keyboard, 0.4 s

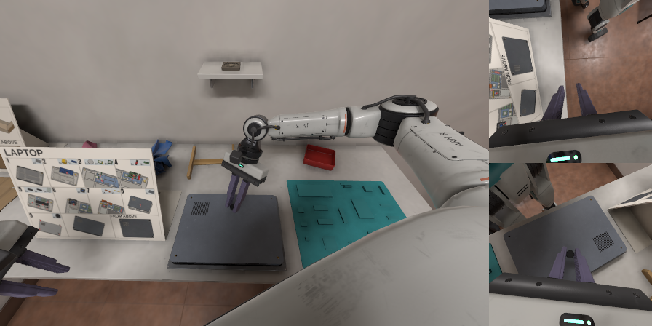R -37 485 268, -27 89 -37, -80 1 60, 20. L -423 451 65, 0 100 0, 8 0 -100, 31. Base. Head -24 47. Camera 1369, 0 73 68, 100 0 0

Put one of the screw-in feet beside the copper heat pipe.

R> a99 f1 w37 q13 x5
